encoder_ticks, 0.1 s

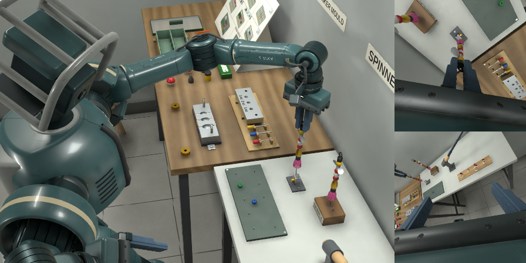R joints -27 72 92 130 -63 98 41, 276 -362 383, 68 35 -65, 9 -91 -40, 110. L joints 95 31 -81 61 -92 102 -103, 588 241 213, 1 0 -100, -73 68 -1, 12. Torso joints 352. Base. Camera 366 -790 1044, -4 77 -64, 100 3 -3
1739,2868,3100,3531,1331,3164,2513,110,3132,2403,1128,2745,1006,3211,878,12,352,0,0,2048

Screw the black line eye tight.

1739,2868,3101,3531,1331,3164,2514,110,3133,2403,1127,2745,1004,3213,860,0,352,0,0,2048
